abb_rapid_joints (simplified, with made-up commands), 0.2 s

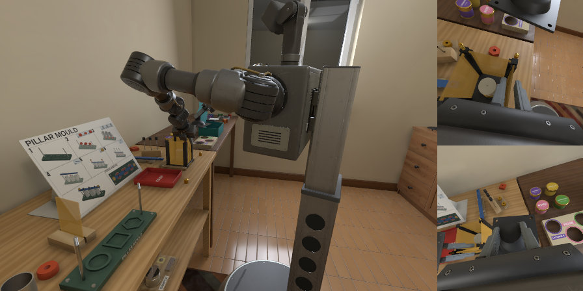R joints 107 48 -105 125 -56 -32 -36, 590 -234 1044, 70 21 -68, 28 -96 0, 41. L joints 101 9 -123 100 -17 -7 -73, 541 -79 932, 21 -63 -75, -95 -32 0, 18. Torso joints 721. Base. Camera -134 827 1267, 46 -84 -30, -87 -49 2
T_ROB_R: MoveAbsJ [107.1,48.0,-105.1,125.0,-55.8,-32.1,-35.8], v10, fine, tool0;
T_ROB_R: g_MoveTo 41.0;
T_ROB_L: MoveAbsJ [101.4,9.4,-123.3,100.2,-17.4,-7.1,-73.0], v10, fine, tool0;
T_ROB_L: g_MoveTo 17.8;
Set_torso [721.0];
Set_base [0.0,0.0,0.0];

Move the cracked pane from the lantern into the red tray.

T_ROB_R: MoveAbsJ [106.9,48.0,-105.1,125.0,-55.6,-32.3,-35.9], v10, fine, tool0;
T_ROB_R: g_MoveTo 1.2;
T_ROB_L: MoveAbsJ [100.9,9.3,-123.5,99.8,-17.1,-7.3,-73.3], v20, fine, tool0;
Set_torso [722.5];
Set_base [-0.1,0.0,0.0];
